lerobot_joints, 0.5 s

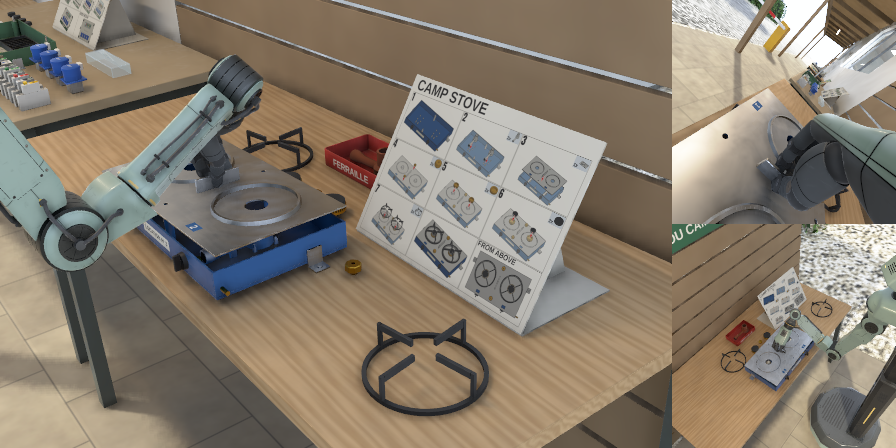R joints 1 16 106 46 -107 -75, 553 138 931, 16 11 -98, -3 99 11, 0, tips 21 46 147, 28 64 150, 5 64 149, -16 65 145. Torso joints 662. Base. Camera -80 -1112 1558, 52 71 -47, 79 -61 -6
{"j1.pos": 1.3, "j2.pos": 16.1, "j3.pos": 106.0, "j4.pos": 46.5, "j5.pos": -107.4, "j6.pos": -75.0, "grip.pos": 0, "thumb_x.pos": 20.7, "thumb_y.pos": 45.7, "thumb_z.pos": 147.5, "index_x.pos": 28.3, "index_y.pos": 64.0, "index_z.pos": 149.7, "middle_x.pos": 5.4, "middle_y.pos": 64.2, "middle_z.pos": 149.4, "ring_x.pos": -16.3, "ring_y.pos": 65.2, "ring_z.pos": 145.1, "t1.pos": 662.5, "forward.pos": 0.0, "left.pos": 0.0, "turn_left.pos": 0.0}

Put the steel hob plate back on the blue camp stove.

{"j1.pos": 1.3, "j2.pos": 14.5, "j3.pos": 106.9, "j4.pos": 45.7, "j5.pos": -105.2, "j6.pos": -75.3, "grip.pos": 0, "thumb_x.pos": 22.6, "thumb_y.pos": 85.2, "thumb_z.pos": 127.3, "index_x.pos": 25.1, "index_y.pos": 37.7, "index_z.pos": 135.8, "middle_x.pos": 6.2, "middle_y.pos": 51.2, "middle_z.pos": 142.3, "ring_x.pos": -16.0, "ring_y.pos": 63.3, "ring_z.pos": 143.9, "t1.pos": 662.8, "forward.pos": -0.2, "left.pos": 0.0, "turn_left.pos": 0.0}
